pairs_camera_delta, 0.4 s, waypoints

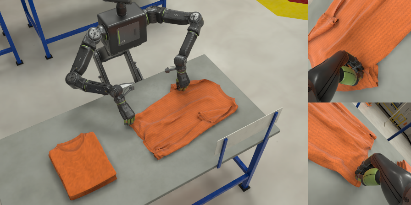R -146 114 2124, 2 65 76, 61 59 -52, 0, tips 15 44 124, 21 54 126, 4 51 125, -13 51 122, -28 53 109. L 160 -105 2288, -20 30 93, -45 -87 18, 0, tips 16 -45 121, 22 -59 125, 4 -58 124, -13 -55 122, -27 -57 109. Base. Camera 1721, -1 -64 -77

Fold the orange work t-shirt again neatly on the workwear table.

R: position x=+2 y=-3 z=-4 thumb thumb_x=+0 thumb_y=-6 thumb_z=+0 index index_x=+0 index_y=+3 index_z=-1 middle middle_x=+0 middle_y=+5 middle_z=+0 ring ring_x=+0 ring_y=+6 ring_z=+0 little little_x=+0 little_y=+5 little_z=+0 | L: thumb thumb_x=+1 thumb_y=-9 thumb_z=-4 index index_x=-1 index_y=+10 index_z=-3 middle middle_x=+0 middle_y=+1 middle_z=-1 ring ring_x=+0 ring_y=-1 ring_z=+0 little little_x=+0 little_y=+0 little_z=+0 | base forward=+0 left=+0 turn_left=+0.0
